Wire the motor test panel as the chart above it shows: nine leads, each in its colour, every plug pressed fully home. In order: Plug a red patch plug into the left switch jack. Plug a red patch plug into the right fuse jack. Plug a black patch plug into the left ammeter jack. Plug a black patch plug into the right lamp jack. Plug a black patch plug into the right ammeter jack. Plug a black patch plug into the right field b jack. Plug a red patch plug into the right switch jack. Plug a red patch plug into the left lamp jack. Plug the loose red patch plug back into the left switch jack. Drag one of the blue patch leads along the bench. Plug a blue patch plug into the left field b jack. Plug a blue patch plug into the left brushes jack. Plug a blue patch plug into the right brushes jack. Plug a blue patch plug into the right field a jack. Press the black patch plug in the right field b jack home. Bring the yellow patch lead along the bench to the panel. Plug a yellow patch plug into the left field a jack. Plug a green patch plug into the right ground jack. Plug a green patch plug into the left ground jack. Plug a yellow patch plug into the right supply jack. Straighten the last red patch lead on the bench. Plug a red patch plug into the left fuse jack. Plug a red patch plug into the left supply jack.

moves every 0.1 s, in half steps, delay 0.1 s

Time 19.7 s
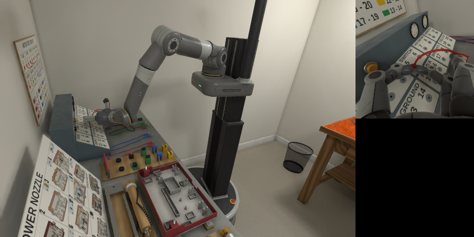C526 R385621487414531541550531581004t500484658i530594677m500512661r470593677e488511464

R487502505
R489508501
R493510499
R495510498
R496508497
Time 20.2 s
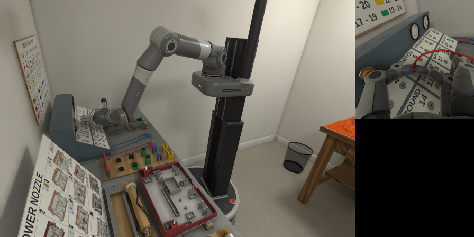C526 R381622488414531541550531581004t500484658i530594677m500511661r470594676e487513465

R496506497
R496506497
Rt500509495m500485491
Rt500510494i500501499m500483490
Rt500512493m500481488
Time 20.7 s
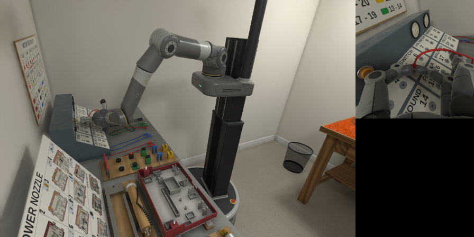C526 R381623488414531541550531581004t500484658i530594677m500512661r470594676e486514465

Rt500513492m500479486
Rt500514492m500477485
Rt500515491m500476484
R498504501t500518489m500472480
R496506505t500518488m500471479
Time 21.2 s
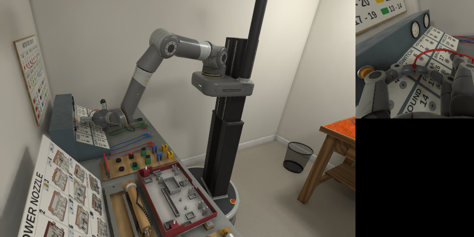C526 R381623488414531541550531581004t500485658i530595676m500512661r470594676e486514465

R494508505500500500500
R492510506t500519488
R494512505
R496512505
R496510502
